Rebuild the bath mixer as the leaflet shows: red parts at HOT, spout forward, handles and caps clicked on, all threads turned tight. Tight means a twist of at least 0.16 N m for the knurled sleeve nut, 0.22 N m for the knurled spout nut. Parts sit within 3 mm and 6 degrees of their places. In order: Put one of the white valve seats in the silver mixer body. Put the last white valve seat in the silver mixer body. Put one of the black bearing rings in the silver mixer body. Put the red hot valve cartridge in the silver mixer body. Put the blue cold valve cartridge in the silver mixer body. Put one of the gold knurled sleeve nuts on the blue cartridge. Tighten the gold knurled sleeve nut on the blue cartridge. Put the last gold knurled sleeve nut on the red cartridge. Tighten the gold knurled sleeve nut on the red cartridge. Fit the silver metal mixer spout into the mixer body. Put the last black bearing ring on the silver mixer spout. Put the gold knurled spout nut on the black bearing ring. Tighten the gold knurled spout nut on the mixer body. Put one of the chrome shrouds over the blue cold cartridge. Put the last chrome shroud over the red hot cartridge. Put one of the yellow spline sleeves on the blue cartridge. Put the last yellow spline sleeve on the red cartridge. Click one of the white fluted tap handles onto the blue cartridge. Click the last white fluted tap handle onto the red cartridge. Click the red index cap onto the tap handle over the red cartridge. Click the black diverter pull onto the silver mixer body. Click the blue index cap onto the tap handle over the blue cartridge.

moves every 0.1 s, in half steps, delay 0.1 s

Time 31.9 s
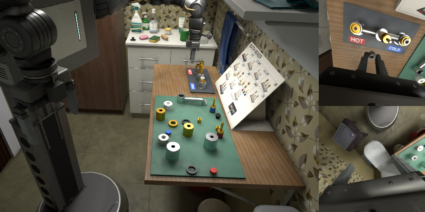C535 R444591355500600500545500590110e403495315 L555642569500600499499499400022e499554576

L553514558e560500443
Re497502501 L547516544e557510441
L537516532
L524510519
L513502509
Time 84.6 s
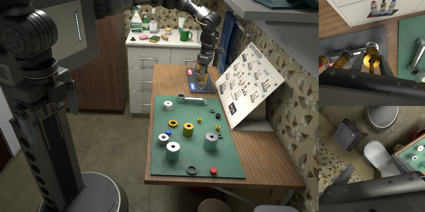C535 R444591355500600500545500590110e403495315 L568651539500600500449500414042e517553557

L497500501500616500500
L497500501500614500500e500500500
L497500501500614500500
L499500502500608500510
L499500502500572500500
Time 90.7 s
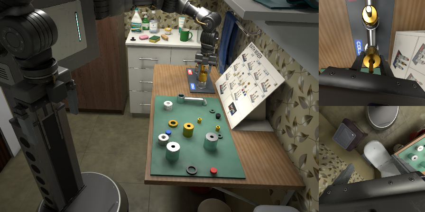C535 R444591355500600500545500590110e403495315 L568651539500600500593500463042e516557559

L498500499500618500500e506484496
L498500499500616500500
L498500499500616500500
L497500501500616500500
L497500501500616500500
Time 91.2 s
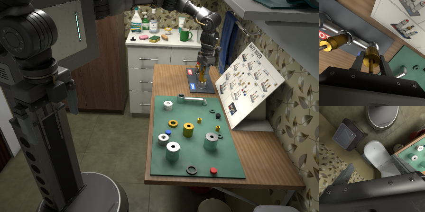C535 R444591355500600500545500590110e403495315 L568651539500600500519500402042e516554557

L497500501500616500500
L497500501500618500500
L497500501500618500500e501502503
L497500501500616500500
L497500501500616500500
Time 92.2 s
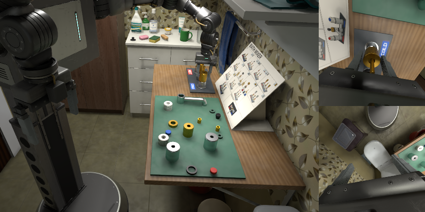C535 R444591355500600500545500590110e403495315 L568652539500600500401500513052e517553557

L501498498500492500500
L501498498500456500500
L500500500500414500500
L499500502500390500500
L499500502500384500500
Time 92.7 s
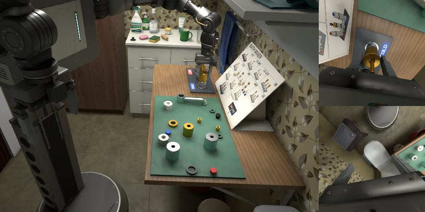C535 R444591355500600500545500590110e403495315 L568651539500600500401500488051e517554557

L500500500500384500500
L500500500500384500500
L498500499500382500500
L498500499500382500500
L500500500500384500500e499506502
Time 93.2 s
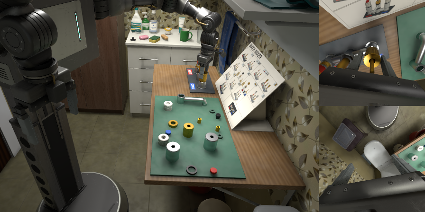C535 R444591355500600500545500590110e403495315 L568651539500600500457500410051e516557558

L500500500500382500500
L500498500500382500500
L500500500500382500500
L500500500500382500500
L500500500500384500500
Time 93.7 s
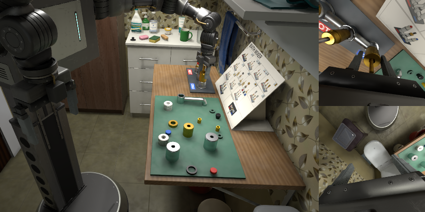C535 R444591355500600500545500590110e403495315 L568651539500600500552500415051e515560559

L500500500500384500500e500504500
L499500502500382500500
L500498500500382500500
L498500499499384502500
L498500499499384502500
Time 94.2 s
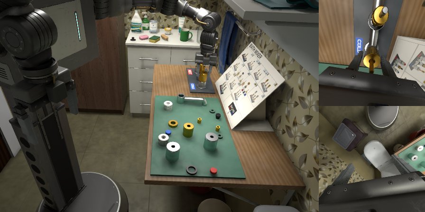C535 R444591355500600500545500590110e403495315 L568651539501600500600499498051e515562559

L500500500500384500500e500500500
L500500500500382500500
L500498500500384500500e500498500
L498500499500384500500e504494497
L500500500500384500500
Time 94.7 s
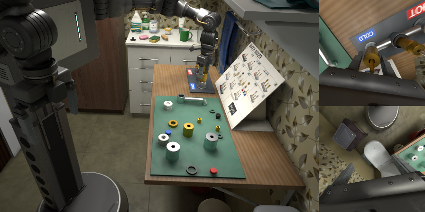C535 R444591355500600500545500590110e403495315 L568651539500600500556500583051e515563559

L500500500500382500500
L499500502499382502500
L500500500500382500500
L498500499500390500500e503504499
L498500499500428500500
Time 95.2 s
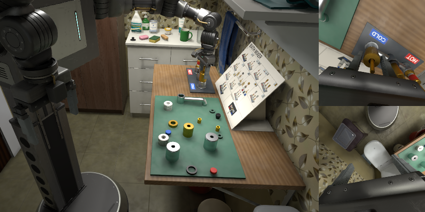C535 R444591355500600500545500590110e404495315 L568651539500600500460500592051e515564559

L500498500500470500500
hold
hold
L500500500498500499500
hold
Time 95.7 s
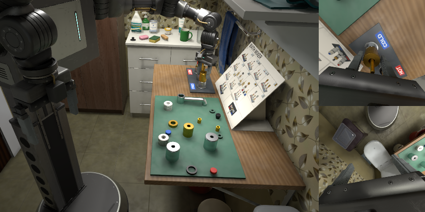C535 R444591355500600500545500590110e403495315 L568651539500600500433499575051e515564559

L500500500500500500500
L498500499500500500481
hold
hold
hold
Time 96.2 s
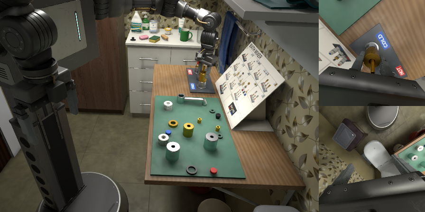C535 R444591355500600500545500590110e403495315 L568652539500600500433500574041e514564559

L499500502500524500500
L499500502500566500500
L499500502500600500500
L499500502500614500500
L500500500500616500500
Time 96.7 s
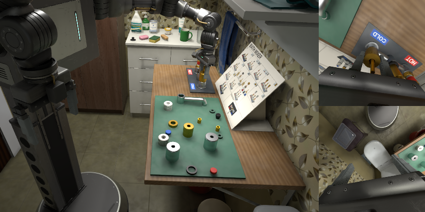C535 R444591355500600500545500590110e403495315 L568652539500600500475500597041e515563559

L500500500500618500500
L500500500501618498500e502488501
L500500500501618498500
L500500500500618500500
L500500500500618500500
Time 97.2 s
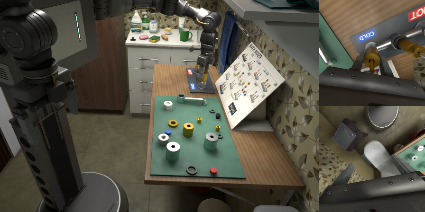C535 R444591355500600500545500590110e403495315 L568652539500600500568500574041e515561559

L500500500500618500500e502486496
L500500500501616498500
L500500500501618498500
L498500499501618498500
L498500499501616498500
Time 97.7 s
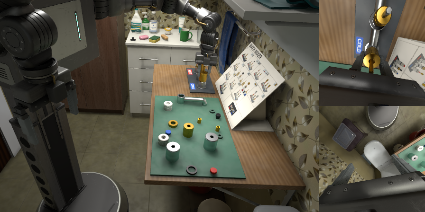C535 R444591355500600500545500590110e403495315 L568652539500600500598500483041e516559558

L498500499501616498500
L498500499500618500500e500484496
L498500499500618500500
L498500499500618500500
L498500499498618499500
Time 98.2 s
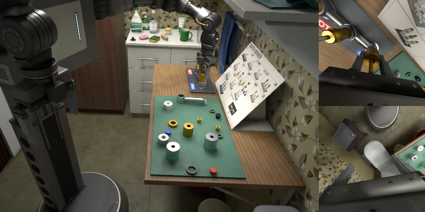C535 R444591355500600500545500590110e403495315 L568652539500600500539500408041e516556558

L497500501498616499500
L497500501498616499500
L497500501498618499500
L497500501498618499500
L497500501500616500500
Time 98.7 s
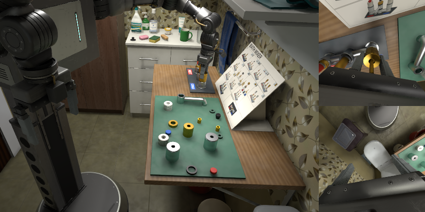C535 R444591355500600500545500590110e403495315 L568652539500600500443500418041e517554557

L497500501500616500500e500498500
L497500501500616500500
L497500501500616500500
L499500502500594500510
L499500502500552500500
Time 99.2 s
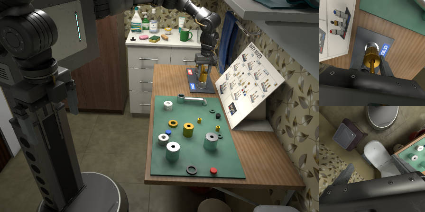C535 R444591355500600500545500590110e403495315 L568652539500600500400500501041e517553557

hold
L500498500
L500498500500476500500
L501498498500434500500
L500500500500398500500
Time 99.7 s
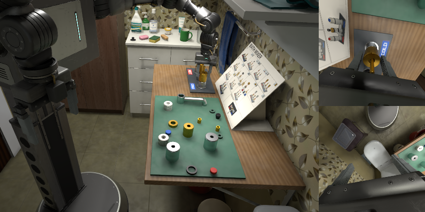C535 R444591355500600500544500590110e403495315 L568652539500600500400500505051e517552557

L498500499500386500500
L500500500500384500500
L500500500500384500500
L500500500500382500500
L500500500500382500500
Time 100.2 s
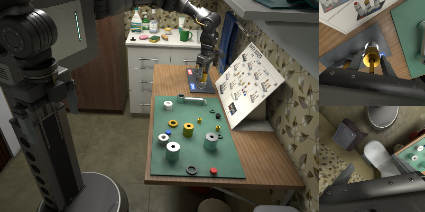C535 R444591355500600500545500590110e403495315 L568652539500600500440500420051e516556558

L500500500500382500500
L500500500500384500500
L500500500500384500500e497504501
L498500499500384500500
L500500500500384500500
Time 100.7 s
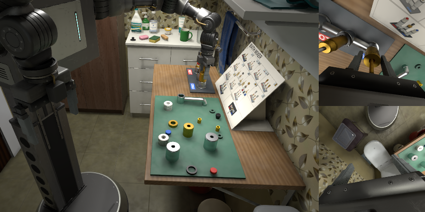C535 R444591355500600500545500590110e403495315 L568652539500600500535500406051e516559558

L500500500500384500500
L500500500500382500500
L498500499500382500500
L500500500500382500500
L499498502500384500500e499506502
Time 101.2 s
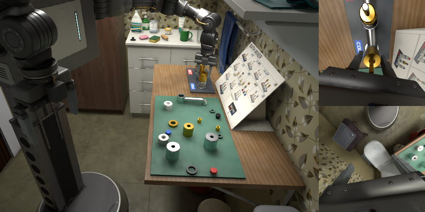C535 R444591355500600500545500590110e403495315 L568652539500600500598500478051e515561559

L500500500500384500500
L500498500500382500500
L498500499500382500500
L500500500500382500500e501496498
L500500500500382500500
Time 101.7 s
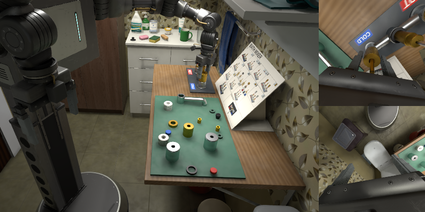C535 R444591355500600500545500590110e403495315 L568652539500600501571499570051e515563559

L500498500498384499500
L497500501500384500500e503498499
L500500500500382500500
L501500498500382500500
L498502499500384500500
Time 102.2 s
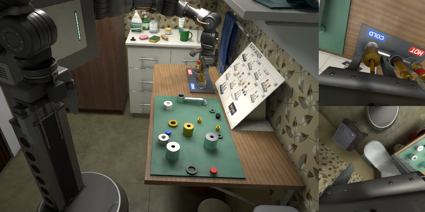C535 R444591355500600500545500590110e403495315 L568652539500600501479499598051e515562559

L500500500498406499500
L500498500498450499500
L499498502500484500500
hold
hold
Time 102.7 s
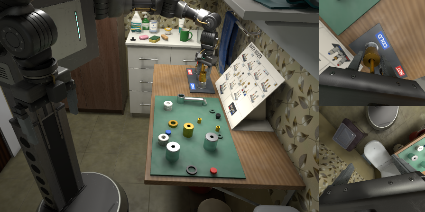C535 R444591355500600500545500590110e403495315 L568652539500600500433500574051e514564559

L501500498500500500481
hold
L500500500
hold
L499500502500508500500e499492502
L499500502500546500500e502488501
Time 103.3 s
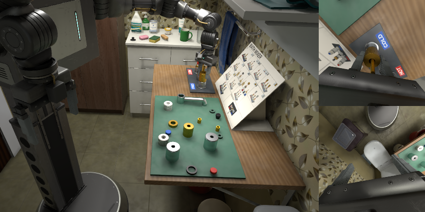C535 R444591355500600500545500590110e403495315 L568652539500600500433500574042e515564559

L499500502500590500500
L499500502500616500500
L500500500500620500500
L500500500500620500500
L500500500500620500500
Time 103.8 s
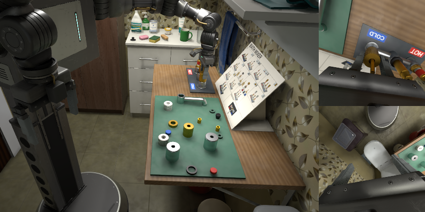C535 R444591355500600500545500590110e403495315 L568652539500600500497500600042e515562559

L500500500500622500500e504484497
L500500500500622500500
L500500500500620500500
L500500500500622500500
L499500502500622500500
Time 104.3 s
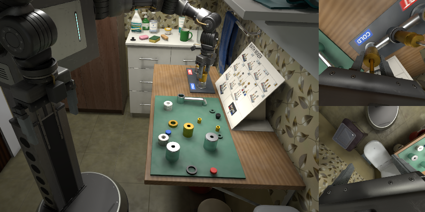C535 R444591355500600500545500590110e403495315 L568652539500600500584500554042e515560559

L499500502500622500500
L497500501500622500500
L498500499500622500500e506484496
L498500499500622500500
L498500499500620500500
